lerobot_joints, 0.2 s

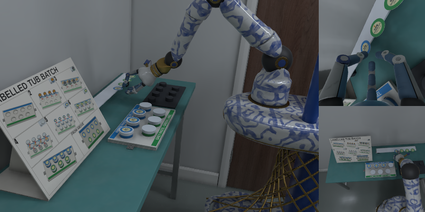R joints -11 43 -22 117 -20 -33 -153, 657 -63 69, 78 -4 -62, -62 4 -79, 21, tips 0 -19 147, 16 9 146, -16 9 147. Torso joints 500. Base. Camera 308 1246 578, 14 -91 -40, -98 -18 6
{"j1.pos": -10.7, "j2.pos": 43.2, "j3.pos": -21.5, "j4.pos": 117.1, "j5.pos": -19.9, "j6.pos": -32.8, "j7.pos": -152.7, "grip.pos": 15, "thumb_x.pos": 0.0, "thumb_y.pos": -19.2, "thumb_z.pos": 146.8, "index_x.pos": 16.0, "index_y.pos": 9.1, "index_z.pos": 146.3, "middle_x.pos": -16.1, "middle_y.pos": 9.1, "middle_z.pos": 146.6, "t1.pos": 500.0, "forward.pos": 0.0, "left.pos": 0.0, "turn_left.pos": 0.0}

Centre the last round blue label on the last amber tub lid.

{"j1.pos": -12.3, "j2.pos": 47.0, "j3.pos": -23.7, "j4.pos": 114.1, "j5.pos": -19.4, "j6.pos": -35.3, "j7.pos": -150.5, "grip.pos": 13, "thumb_x.pos": 0.0, "thumb_y.pos": -16.1, "thumb_z.pos": 146.9, "index_x.pos": 14.0, "index_y.pos": 8.1, "index_z.pos": 146.3, "middle_x.pos": -14.1, "middle_y.pos": 8.1, "middle_z.pos": 146.6, "t1.pos": 500.1, "forward.pos": 0.1, "left.pos": 0.0, "turn_left.pos": 0.0}
